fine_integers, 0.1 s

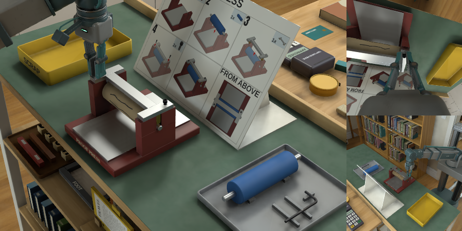R 616 -137 142, -1 0 -100, -25 97 0, 9. Base. Camera 70 -1090 832, 50 62 -60, 78 -62 0
61581,-13730,14234,3896,-31105,5,872,0,0,0

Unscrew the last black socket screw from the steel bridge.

61660,-13793,14234,13632,-28232,39,2,7,1,1
